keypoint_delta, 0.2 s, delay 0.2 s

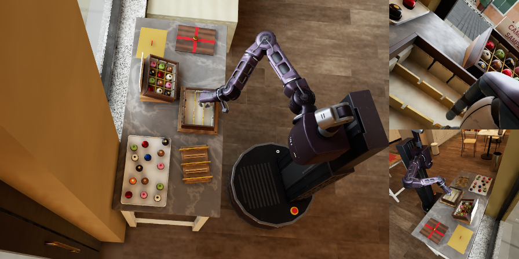R 182 1820 773, -5 100 -2, -98 -5 18, 4, tips 12 26 104, 13 49 107, 5 36 59, -8 34 52, -18 33 47. Base. Camera 2683, 7 94 34, 100 -8 0

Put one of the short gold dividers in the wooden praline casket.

R495459478506501504496501495t500499500i500504499m500500502r500500503l500499502 B500500500
